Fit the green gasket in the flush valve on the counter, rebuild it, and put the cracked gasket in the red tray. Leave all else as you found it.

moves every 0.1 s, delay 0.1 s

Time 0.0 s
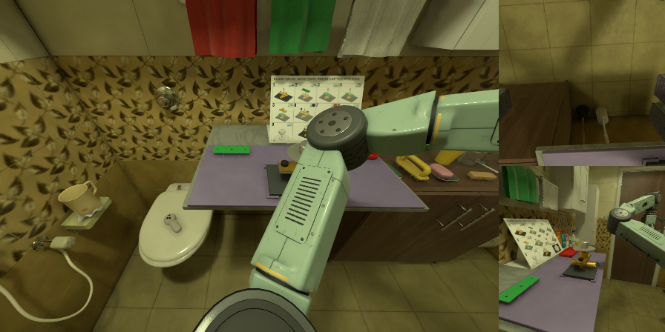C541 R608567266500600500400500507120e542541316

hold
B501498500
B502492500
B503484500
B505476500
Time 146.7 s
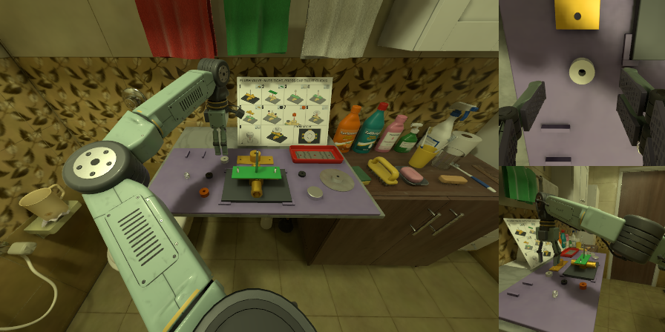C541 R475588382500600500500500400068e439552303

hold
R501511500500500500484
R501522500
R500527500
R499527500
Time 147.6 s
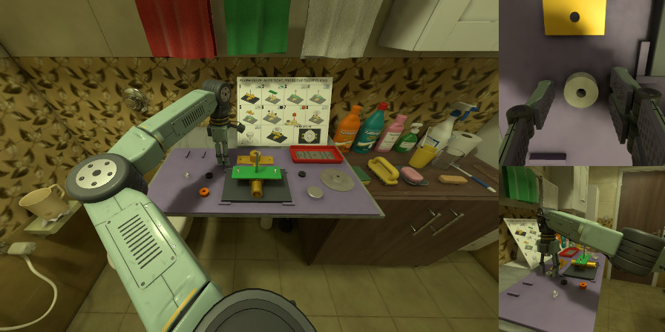C541 R475602382500600500500500400052e436559302

hold
R500500500
R500500500500500500463
hold
hold
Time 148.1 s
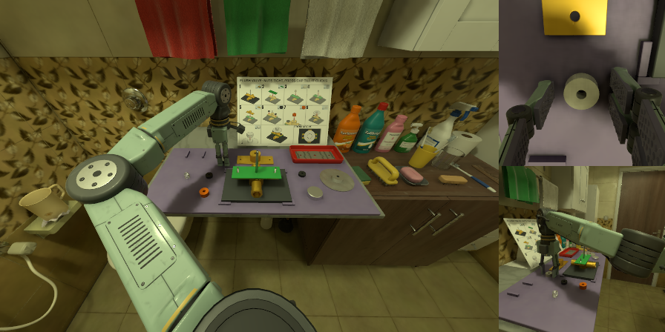C541 R475602382500600500500500400049e436559302

hold
hold
hold
hold
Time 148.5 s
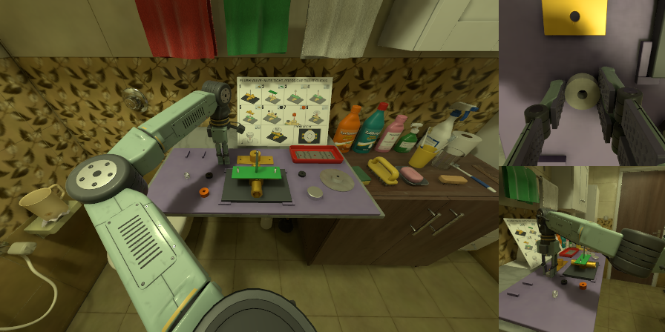C541 R475602382500600500500500400030e436559302

hold
hold
hold
R500486500
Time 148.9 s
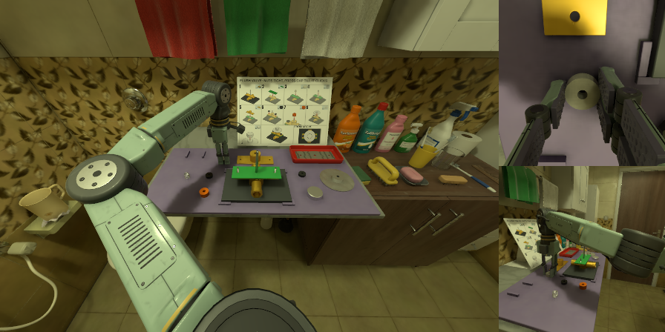C541 R475602382500600500500500400030e436559302

R500470500
R500456500
R501449499
R504447496
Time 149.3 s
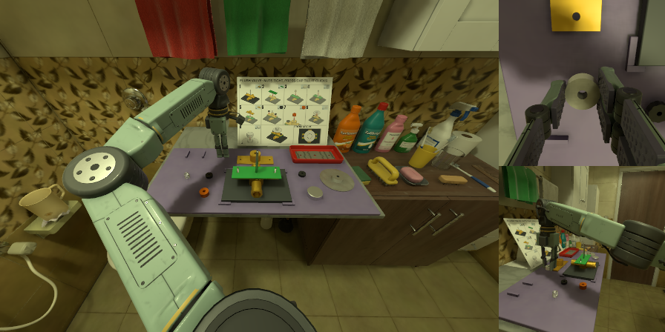C541 R475588382500600500500500400030e440550303

R508447492
R515453484
R522460476
R528471468
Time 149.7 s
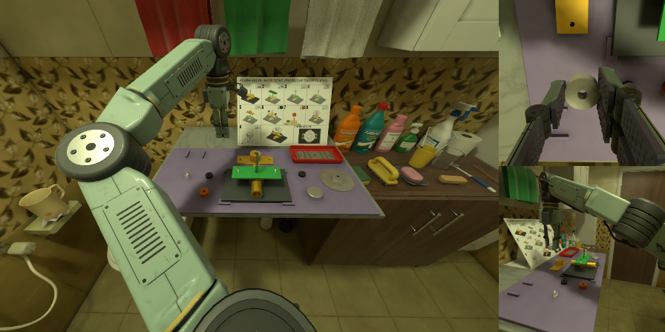C541 R480566377500600500500500400030e444540301

R533481463
R536491461e497488486
R537497460499499499500
R534500463
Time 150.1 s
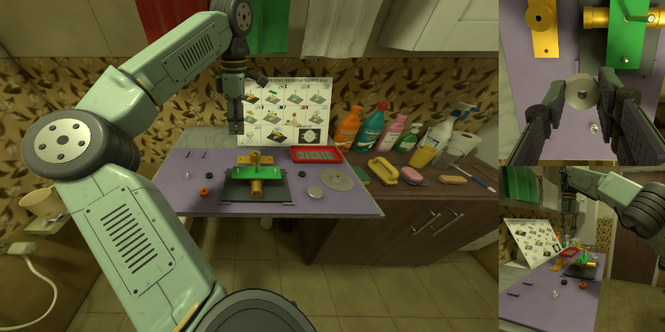C541 R495558361499600501500501400030e443534295

R529503468
R520509478
R510513489
R504510497
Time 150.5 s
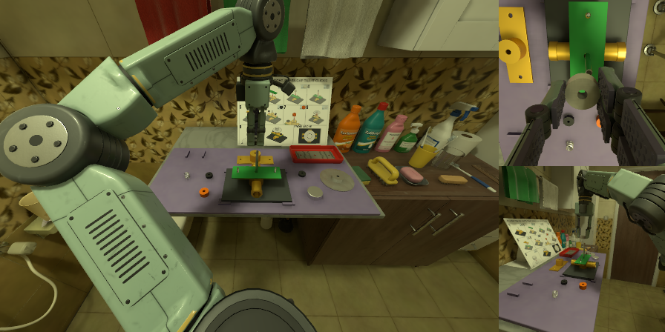C541 R505561349500600501500501400030e442533293

hold
R500501500
hold
hold
hold
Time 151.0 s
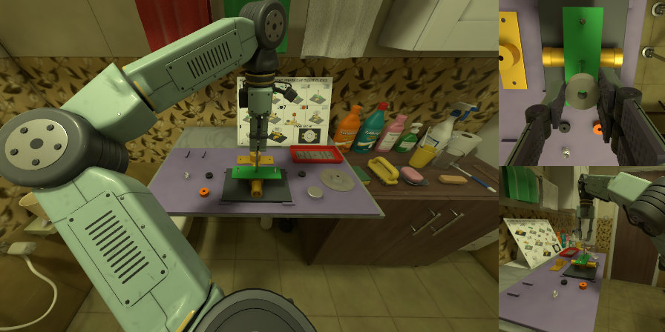C541 R506562348500600500500500400030e442534293

hold
R500502500
R500503500
R500504500
R500505500
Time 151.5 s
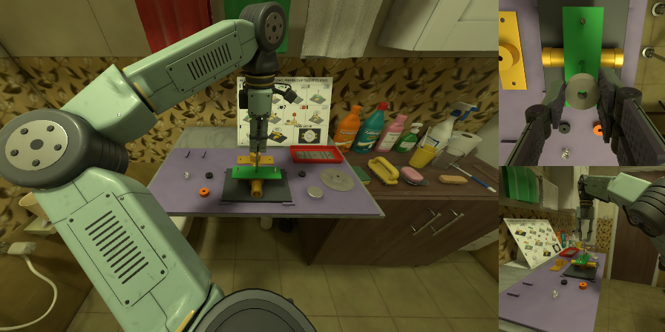C541 R506564348500600500500500400030e442534293

R500505500
R500505500
R500505500
R500505500
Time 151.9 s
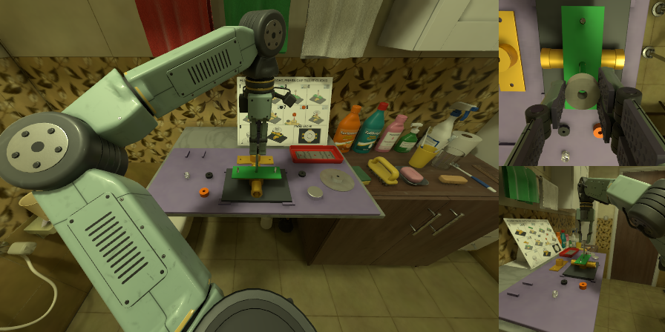C541 R506566348500600500500500400030e441535293

R500505500
R500504500
hold
hold
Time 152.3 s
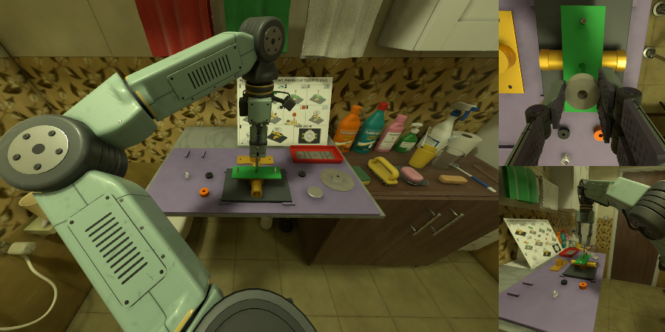C541 R506568348500600500500500400030e440536293

hold
R500510500
R500521500
R500526500
R501526500
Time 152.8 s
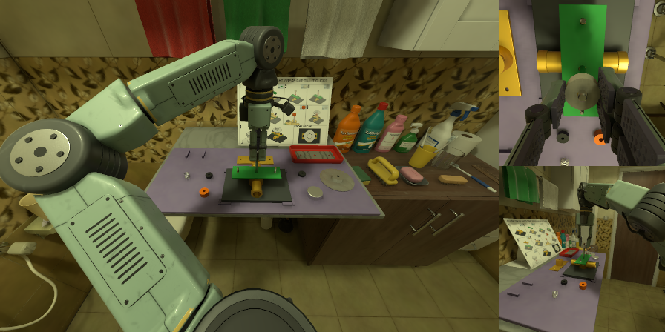C541 R506574348500600500500500400030e438539294

R501525500500501500500
R500523500
R500518500
R499511500
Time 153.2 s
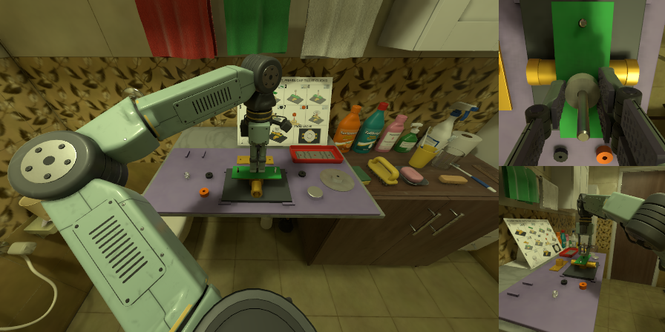C541 R506584348500600500499500400030e436544295

R499505500
hold
hold
R501501500500500500514
hold
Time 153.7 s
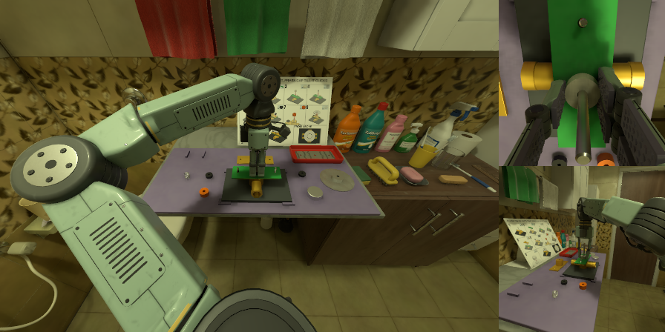C541 R506586348500600500500500400030e436544295

R500500500
hold
hold
hold
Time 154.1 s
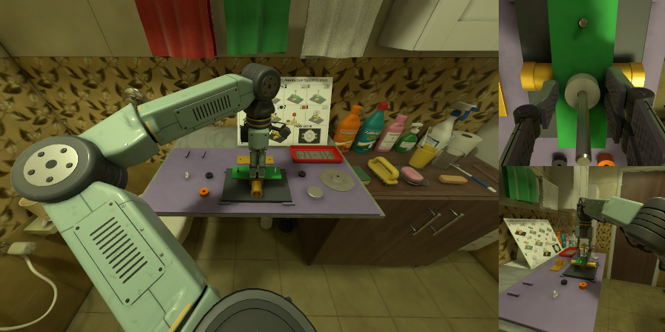C541 R506586348500600500500500400044e436544294

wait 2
R500488500
R500473500
R500460500
R500455500
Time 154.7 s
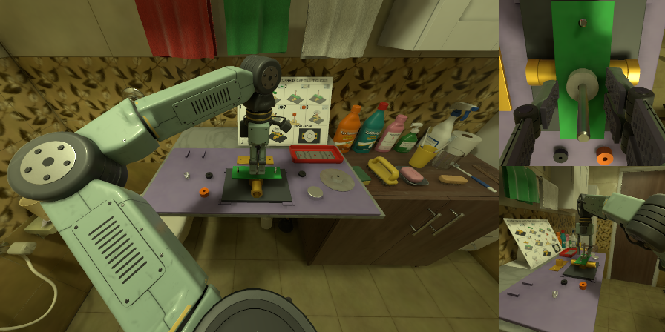C541 R506578348500600500500500400044e438540294

R498457500
R494463501
R484476503e502490492
R472489505
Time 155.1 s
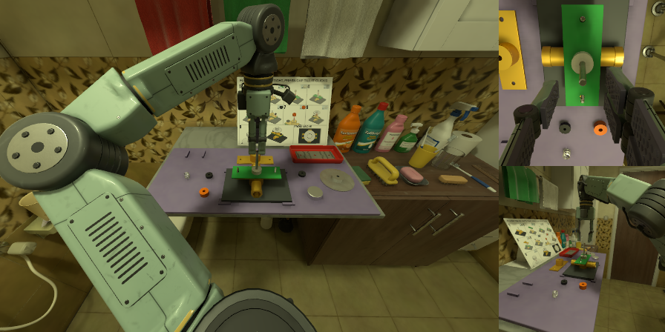C541 R504560349500600500499500400044e441533292

R460497506
R452500508
R449501508
R449500508
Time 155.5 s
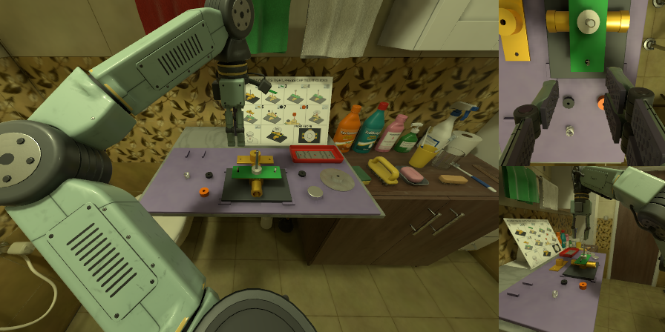C541 R486559351501600500500500400044e435537286

R448501508
R450504509e490505488
R450510508
R454516507
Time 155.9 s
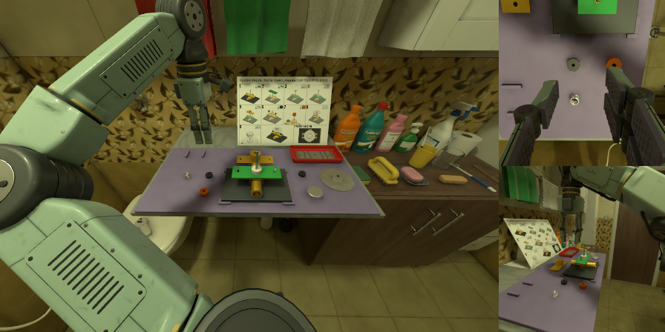C541 R463560355501600500500500400044e429541281

R459526507e490505485
R465535506e490506484
R476541504
R485545503
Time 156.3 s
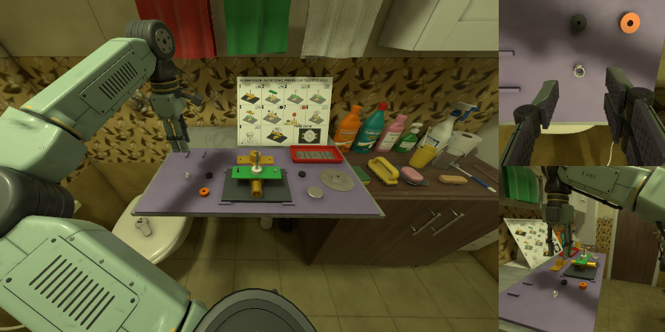C541 R448570357501600499500499400044e426544277

R492538502
R497525500
R500513499
R500504500
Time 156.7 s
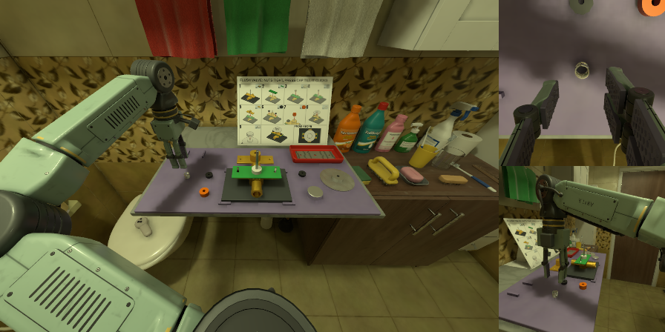C541 R443587358500600500500500400044e421553274

hold
hold
R500511500500500500495
R500522500
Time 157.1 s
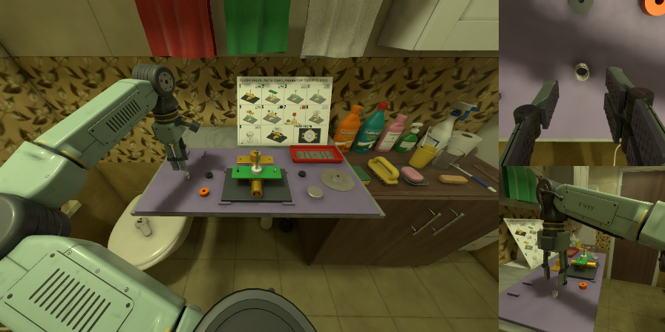C541 R443588358500600500500500400044e421553274

R500528500
R500526500
R500520500
R500513499
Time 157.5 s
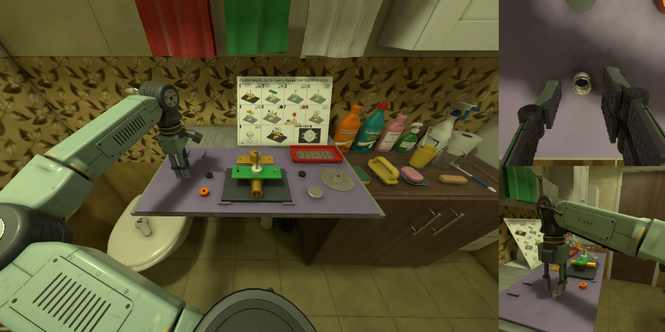C541 R444599358500600500499500400039e419559273

R500506500
R500502500
hold
hold
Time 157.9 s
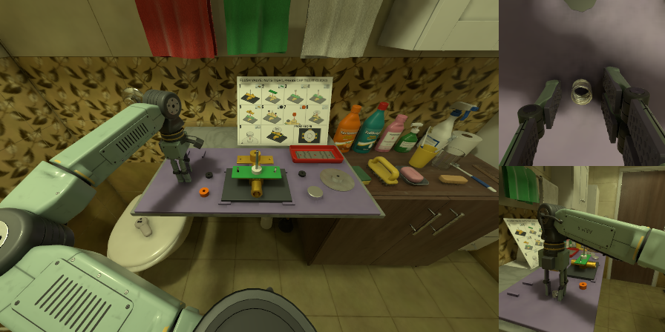C541 R443602358500600500500500400039e419560273

R500500500500499500475
hold
hold
hold
hold
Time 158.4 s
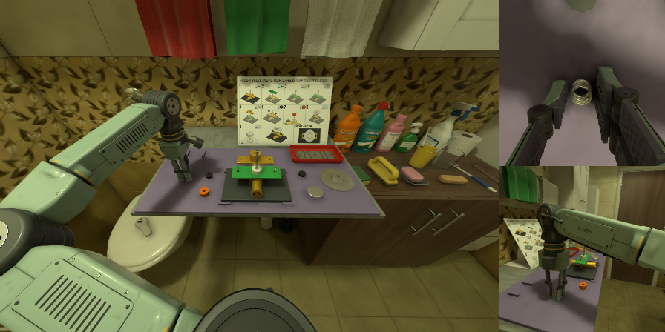C541 R443602358500600500500500400019e419560273

hold
hold
R500500500500500500496
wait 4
R500487500
R500473500
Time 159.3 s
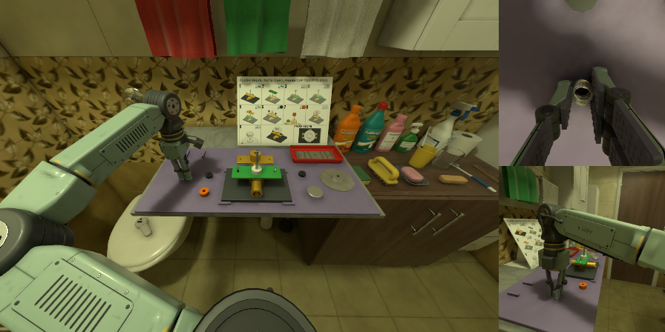C541 R443601358500600500500500400017e419559273

R501460500
R502453500
R506451499
R511452498500501501500
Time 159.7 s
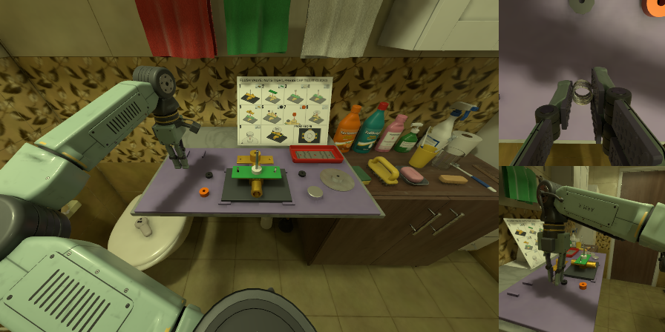C541 R444583358500600500501500400017e423549275

R519454497
R528459496500500500500
R536469494
R543477493
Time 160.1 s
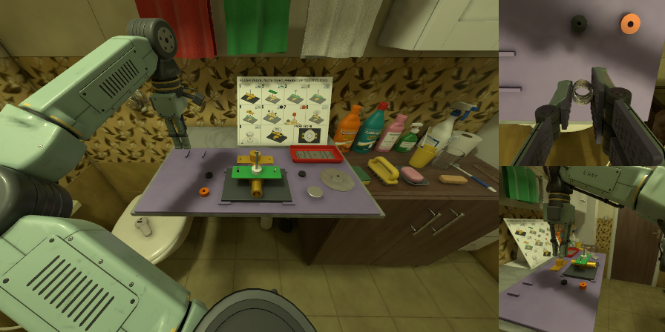C541 R454564356500600500500500400017e429539278

R547487493
R550493492
R549498492
R550500492e513488510
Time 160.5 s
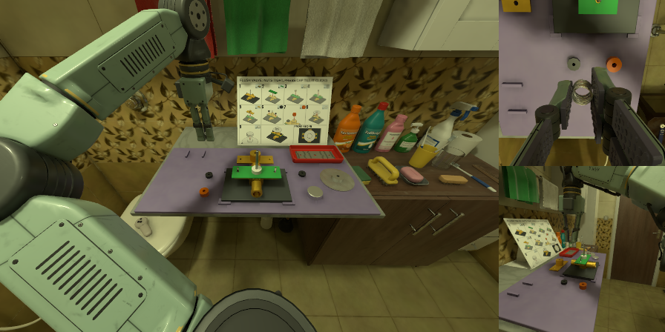C541 R475558353499600500500500400017e434534282

R550500492e515488511
R549500492e514496518
R545502493e512505523
R537504495e511503519
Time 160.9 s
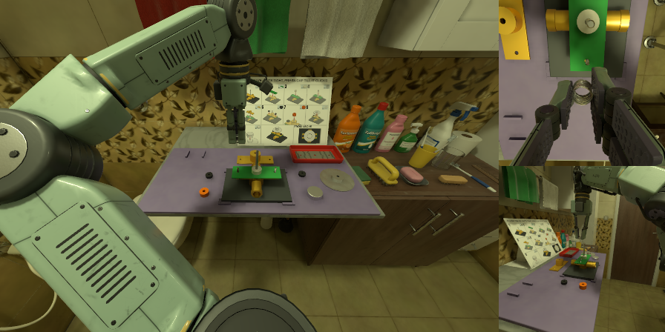C541 R497559350499600500500500400017e440532290

R524509496
R511512498
R504509499
hold
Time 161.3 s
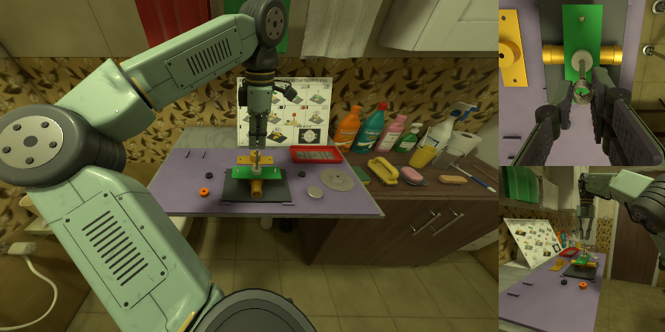C541 R506563348500600500500500400017e442533293

hold
hold
R500505501
R500511500
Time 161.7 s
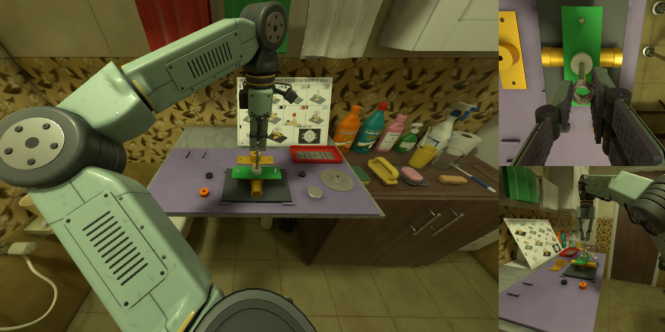C541 R506564348500600500500500400017e442533293

R500516500
R500518500
R500523500
R500525500
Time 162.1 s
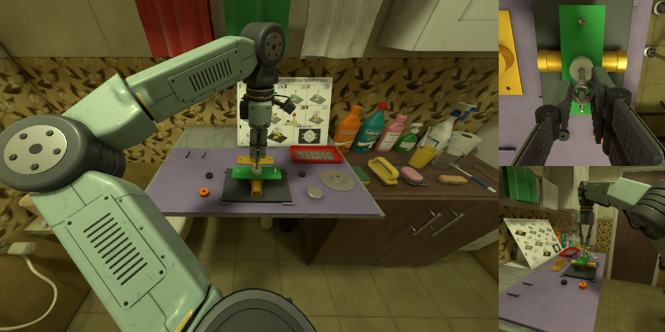C541 R506572348500600500500500400017e439537293

R499525500
R500522500
R500517500
R500511500
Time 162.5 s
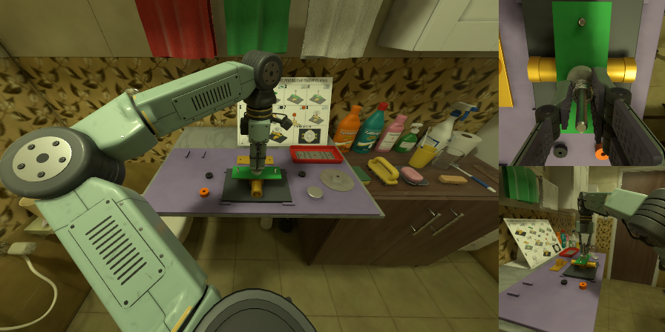C541 R506582348500600500500500400017e437541293

hold
R500501500
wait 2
R500501500500500500514
hold
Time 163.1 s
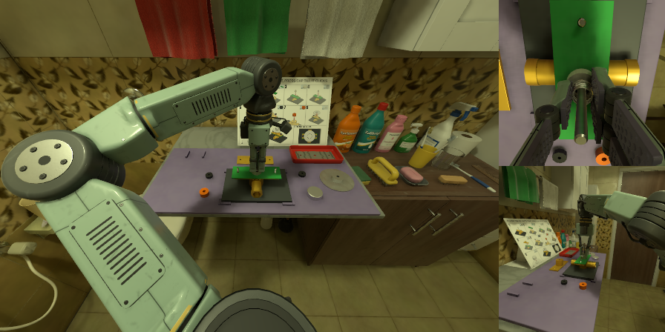C541 R506583348500600500500500400017e437541294

hold
hold
hold
hold
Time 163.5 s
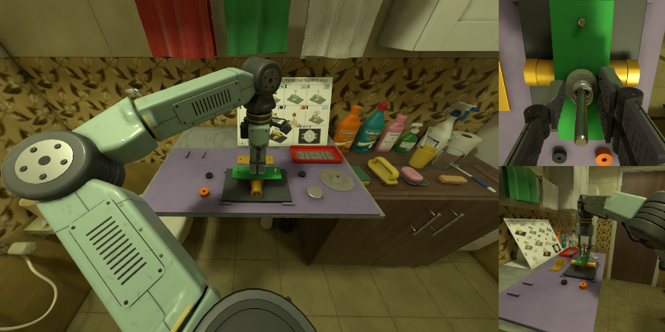C541 R506583348500600500500500400032e437542293

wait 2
R500486501500500500532
R500471501
R500459499
R500454500
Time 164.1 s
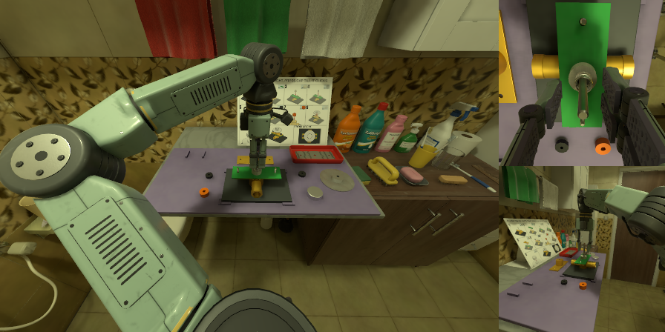C541 R506572348500600500500500400046e439537293

R500461506
R501473515
R500487529
R500496541
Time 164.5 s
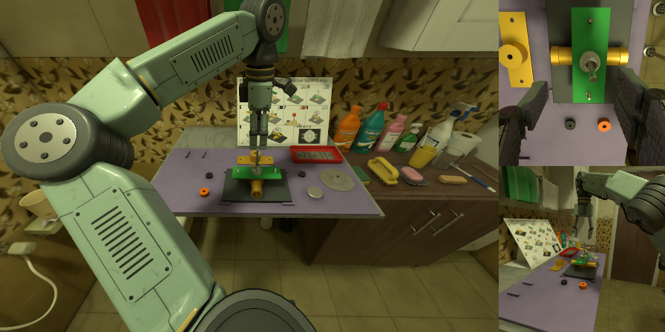C541 R506559355500600500500500400064e446532297

R500503548
R500508551
R500519547
R500531539
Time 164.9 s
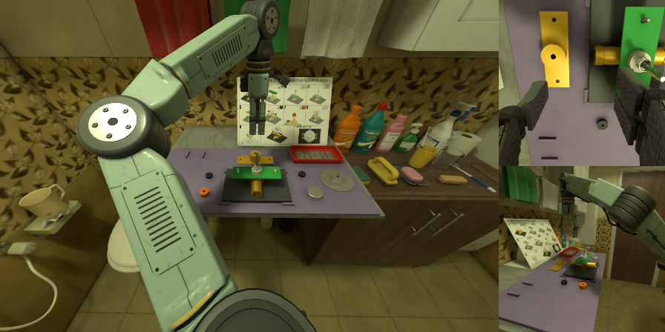C541 R506561373500600499500499400064e454534306

R500542526
R500547514
R500541505
R500530501
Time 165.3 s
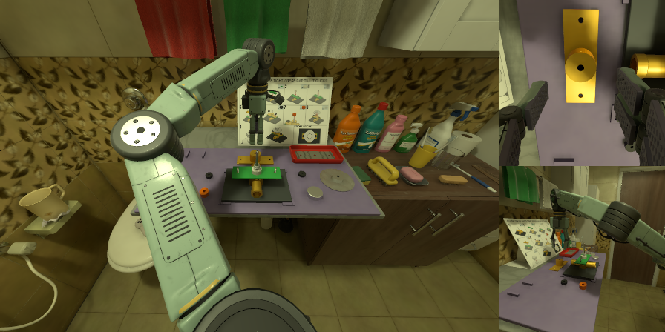C541 R506581383500600500500500400064e455544313

R500516500
hold
hold
hold
R500512500
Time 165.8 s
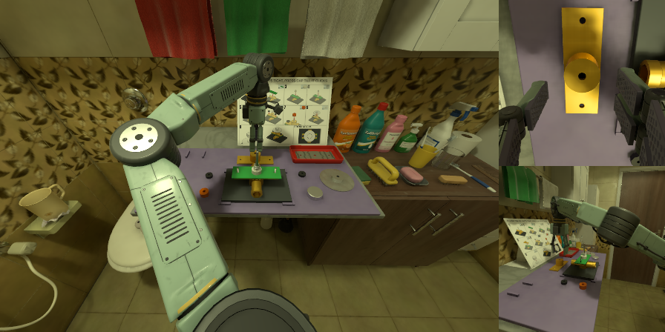C541 R506585383500600500500500400064e454546313

R499524500
R499528500
R500527500
R500522500
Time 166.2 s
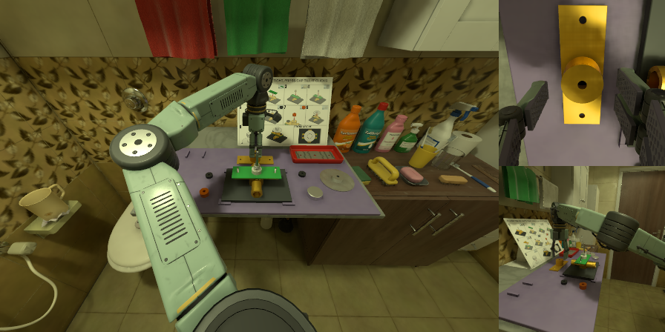C541 R506595383500600500500500400064e451551313

R500514500
R500507500
R500502500
hold
